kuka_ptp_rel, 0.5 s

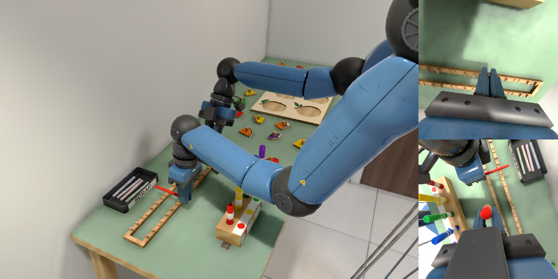R joints -26 45 46 27 -85 -78, 594 151 148, -11 45 -88, 97 23 0, 17. L joints 6 17 80 -2 -94 16, 546 274 50, 4 5 -100, -38 93 3, 7. Torso joints 707. Base. Camera -61 659 707, 66 -52 -54, -62 -78 -1

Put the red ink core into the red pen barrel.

R: PTP_REL {A1 -0.03, A2 0.23, A3 -0.51, A4 -0.01, A5 0.22, A6 -0.08}
R: GRIP(0.1)
L: PTP_REL {A1 -12.30, A2 -11.71, A3 19.98, A4 -25.33, A5 1.99, A6 -26.74}
L: GRIP(4.4)
